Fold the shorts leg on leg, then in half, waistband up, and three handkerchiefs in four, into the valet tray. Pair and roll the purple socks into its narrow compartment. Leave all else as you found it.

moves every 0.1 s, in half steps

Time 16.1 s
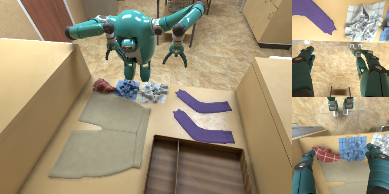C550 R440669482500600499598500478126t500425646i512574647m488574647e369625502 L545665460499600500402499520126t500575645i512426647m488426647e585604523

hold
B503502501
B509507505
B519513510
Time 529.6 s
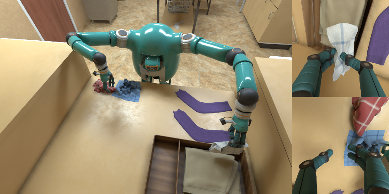C550 R433685426501600500521500598036t500473645i512526647m488526646e380625478 L596676322496591458508542590001t500507643i512489646m488489646e616627420

L499560493
L500540496i500516493
hold
L500500500
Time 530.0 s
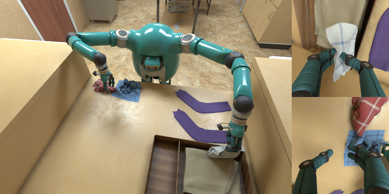C550 R433685426501600500521500598036t500473645i512526647m488526646e380625478 L596685321496591458508542590001t500507643i512489646m488489646e616631419

R500500500
Lt500483491
hold
hold
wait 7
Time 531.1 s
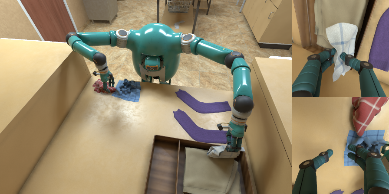C550 R433686426501600500521500598036t500473645i512526647m488526646e380625478 L596685321496591458508542590001t500507643i512489646m488489646e616631419

L499510493496500500500
L499520484491500500500
L498528477488500501500
L499528475486500502500
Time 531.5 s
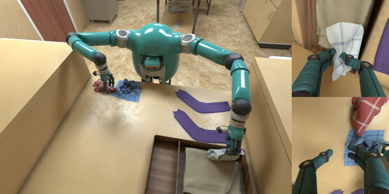C550 R433686426501600500521500598036t500473645i512526647m488526646e380625478 L595688318495588453508547588001t500507643i512489646m488489646e616633418

L497528474486500502500
L497528474486500502500
L497528471487500500500
L499528470488500501500
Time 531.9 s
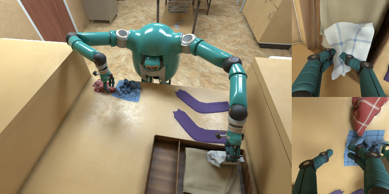C550 R433685426501600500521500598036t500473645i512526647m488526646e380625478 L595695311495582444507557582001t500507643i512489646m488489646e615637417

L497528470488500501500
L497526470488500501500
L497524471489500499500
L498524472491500500500
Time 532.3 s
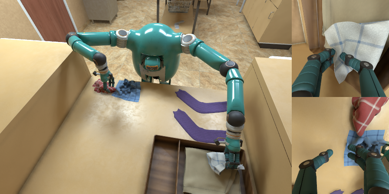C550 R433685426501600500521500598036t500473645i512526647m488526646e380625478 L594700306494578438507562578001t500507643i512489646m488489646e611642415

L497522474491500500500
L497518476490500502500
L499510484
hold
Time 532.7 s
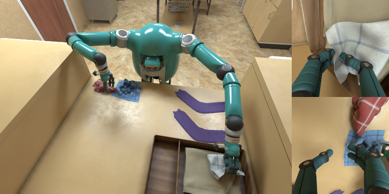C550 R433686426501600500521500598036t500473645i512526647m488526646e380625478 L594704301494575434506567574001t500507643i512489646m488489646e608647413

hold
hold
hold
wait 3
L500502496498500499500
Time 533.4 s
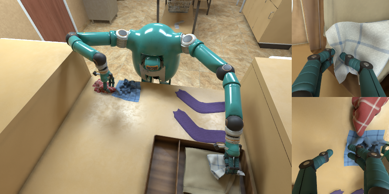C550 R433685426501600500521500598036t500473645i512526647m488526646e380625478 L594703300494574434506567574001t500507643i512489646m488489646e608647413

L498504490496500500500
L496504489496500500500
L497504487496500500500
L497502487496500500500i500517492
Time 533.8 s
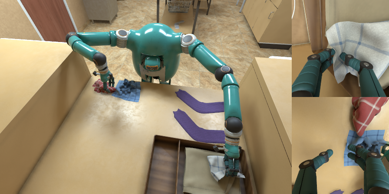C550 R433685426501600500521500598036t500473645i512526647m488526646e380625478 L594704298494572431506569572001t500507643i512489646m488489646e606648412

L499504488496500500500t500484492
L498500490496500500500t500490495i500512495m500512495
L499496493495500502500t500501500i500502498m500502498
L499494493t500510502i500495500m500495500
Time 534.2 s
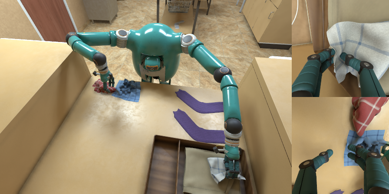C550 R433686426501600500521500598036t500473645i512526647m488526646e380625478 L593704296493570429506571570001t500508643i512489646m488489646e604649411

L501496494496500500500t500511503m500494501
L498496495496500500500t500514502i500490501m500490501
L501494494496500500500t500507501i500494501m500494501
L501494494t500506500i500493500m500494500
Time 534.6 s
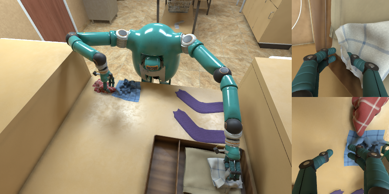C550 R433685426501600500521500598036t500473645i512526647m488526646e380625478 L593703295493568427506574568024t500522645i512481646m488481647e604650411

L499496493496500500500m500496500
L498496495496500500500t500505500i500495500m500495500
L498496495496500500500i500496500m500496500
L501494494t500505500i500495500m500495500
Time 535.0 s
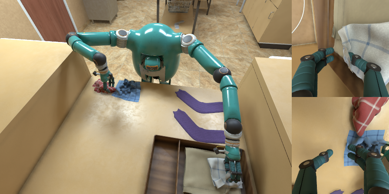C550 R433685426501600500521500598036t500473645i512526647m488526646e380625478 L593702293493566425506576565034t500526645i512475646m488475647e604650411

L499494493496500500500m500496500
L499484488493500501500
L498474486490500502500
L497464492495500502500
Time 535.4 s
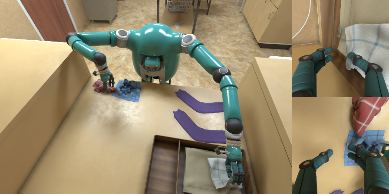C550 R433686426501600500521500598036t500473645i512526647m488526646e380625478 L593698291493562422505579561040t500529645i512472646m488472647e603650410

L500460500503500499500
L503456508507500499500
L503454513509500500500
L503456517509500500500
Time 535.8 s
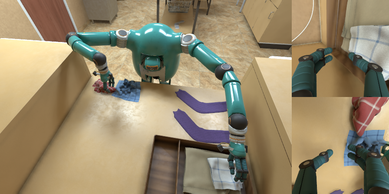C550 R433685426501600500521500598036t500473645i512526647m488526646e380625478 L593688293493565425505576565040t500529645i512472646m488472647e604644411

L500458518511498501500
L501464521513496502500
L497464523514496503500
L495468527517494502500e501464503
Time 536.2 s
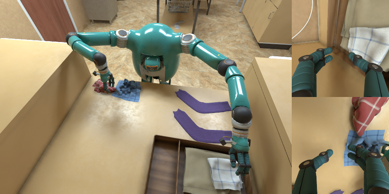C550 R433686426501600500521500598036t500473645i512526647m488526646e380625478 L593680297494572431503569572040t500529645i512472646m488472647e607638412

L490470529516494504500
L489474530516494504500
L490476533516494504500
L487478534516494504500
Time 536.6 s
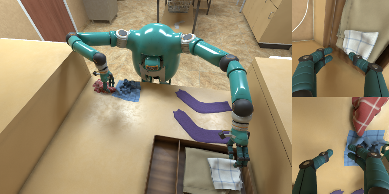C550 R433686426501600500521500598036t500473645i512526647m488526646e380625478 L591676304495579439498561579040t500529645i512472646m488472647e607631413

L487482534516494504500
L485486533513496505500
L489490530512496504500
L495494520
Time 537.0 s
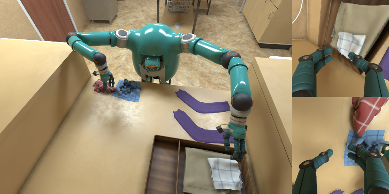C550 R433685426501600500521500598036t500473645i512526647m488526646e380625478 L588672311495585447493553585040t500529645i512472646m488472647e609628415

L496498507
hold
hold
R494500490500506500500 L478500522506498501500
R489502481500512500500t500501500i500499500 L454498546510494503500
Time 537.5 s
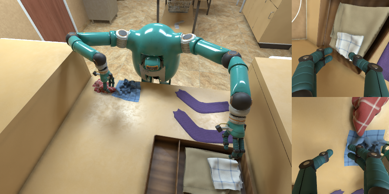C550 R433685425501600500522500597036t500473645i512526647m488526646e380625478 L586672313495586449493551586040t500529645i512472646m488472647e610627415

R487502478500516500500 L441498560512492504500
R486502475500516500500 L440500561513492502500
R485502472499518502500 L437502562514492503500
R483502471501518503500e505494489 L434502563513490505500
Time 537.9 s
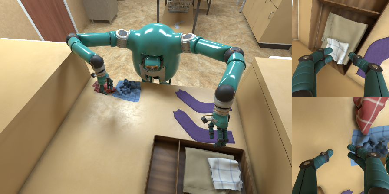C550 R430686420500600500534500594035t500473645i512526647m488526646e380626476 L573672327496590456487543589040t500529645i512472646m488472647e612624418

R483502471500518500500m500499500e505498489 L431502566513490505500
R483500471500520500500m500499500e506500488 L431502570516492504500
R483504471500520500500t500504499i500497499m500497499 L428504571516492504500
R484500469499520502500t500501500i500499500m500499500 L426502570516490504500
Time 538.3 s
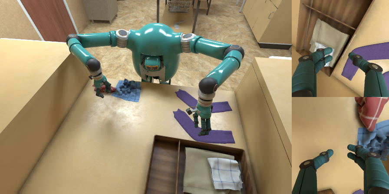C550 R426686414500600500547499588034t500474645i512525646m488525646e382625474 L559673342497594465479533592040t500529645i512472646m488472647e611621418

R483502471500520500500 L427506573518490505500e479486492
R483502471500518500500 L424504574516490504500
R482502473499518502500 L424504576516490504500
R484502474499516502500 L424508576515490505500
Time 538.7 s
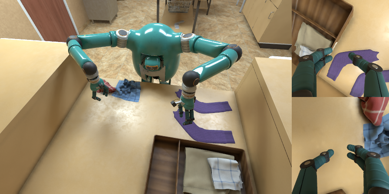C550 R422687408500600501559499581033t500475645i512525647m488525646e383626471 L543674358497597476471522593040t500529645i512472646m488472647e606619416

R486500475498516499500 L424508576512490504500
R488500478498514499500 L421510576511490501500
R493500487 L420512578509492500500e453488483
R497502496499502502500 L420516578509492500500
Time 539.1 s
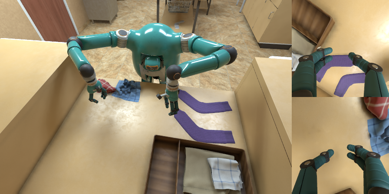C550 R420687403500600500566500575033t500475645i512525647m488525646e384627469 L526676375497599483464515592040t500529645i512472646m488472647e598617412

R500500500 L421520576509490500500
R500500500500500500500 L421524576509490500500
R500500500 L424526576508490502500
L424528574506492501500
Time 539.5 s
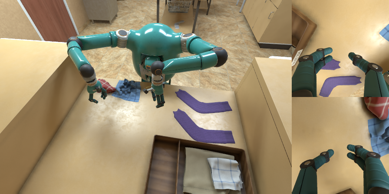C550 R420687403500600500567500575033t500475645i512525647m488525646e384627469 L509681392498599489458509590040t500529645i512472646m488472647e585617408

L425530572507492499500e428502488
L428530571507492499500
L433532567506490501500
L436534564508492502500m500501500
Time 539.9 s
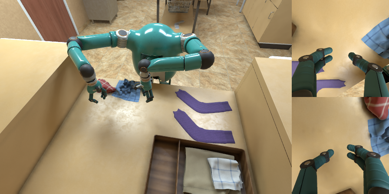C550 R420687403500600500567500575033t500475645i512525647m488525646e384627469 L494687407499600493452506587040t500529645i512472646m488472647e568619406

L440536561508494502500t500496499i500502499m500503499
L442538558506494501500t500497500i500502500m500502500
L444544552504494500500t500495499i500503500m500504499
L450548551503496499500t500498501i500502501m500502501
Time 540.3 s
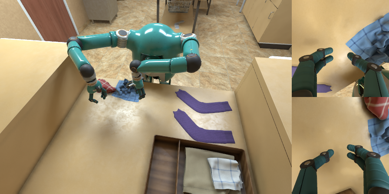C550 R420687403500600500567500575033t500475645i512525647m488525646e384627469 L481696420500600498448501585034t500526645i512474646m488474646e554624406

L454552546503496499500t500497500i500502500m500503500
L460550540504496500500t500491498i500507499m500507499
L476532526t500501500i500501500m500501500
Lm500498501
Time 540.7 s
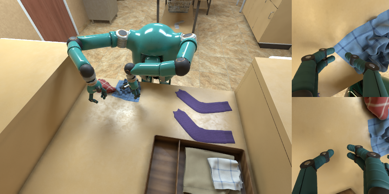C550 R420687403500600500567500575033t500475645i512525647m488525646e384627469 L473706428501600501445500584024t500520644i512478646m488479646e543630407

Lm500497501
Lm500498500
hold
L500508500
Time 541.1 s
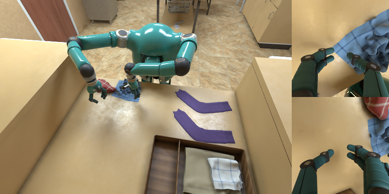C550 R420687403500600500567500575033t500475645i512525647m488525646e384627469 L473705428500600501445500584031t500525645i512477646m488476647e543630407

L502518501e497502501
L504524502498500499500
L504522502
L503526504
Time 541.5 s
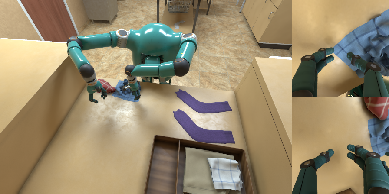C550 R420687403500600500567500575033t500475645i512525647m488525646e384627469 L474710429501600500446501584032t500525645i512477646m488476646e543631407

L503526504
L504524502
L502520501498500499500
hold
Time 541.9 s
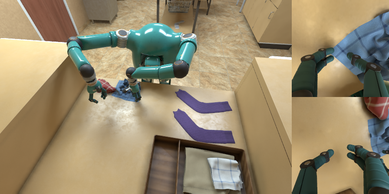C550 R420687403500600500567500575033t500475645i512525647m488525646e384627469 L474715429501600499445501584032t500525645i512477646m488476646e542634407

L499504502
L500500500
hold
hold
L500502500
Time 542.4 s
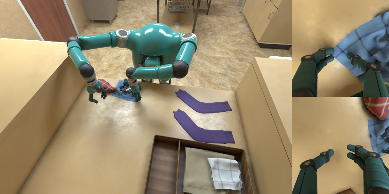C550 R420687403500600500567500575033t500475645i512525647m488525646e384627469 L474715429501600499445501584032t500525645i512477646m488476646e542634407

L500506500
L500508500
L500508500
L500508500
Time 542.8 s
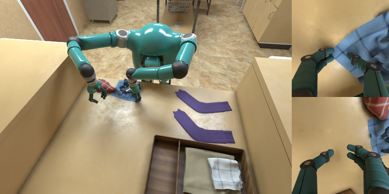C550 R420687403500600500567500575033t500475645i512525647m488525646e384627469 L474717429501600499445501584031t500525645i512477646m488476646e542635407

L500508500
L501510498
hold
L501508498t500501501
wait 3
L501506498502500501500t500501502m500500501
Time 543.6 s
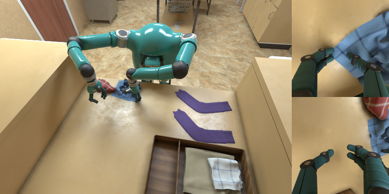C550 R420687404500600500567500575033t500475645i512525647m488525646e384627469 L474717429500600499446501584031t500524645i512476646m488476646e542635407

L503506499504500502500
Li500499501
Lt500502501
L500508500t500502500
hold
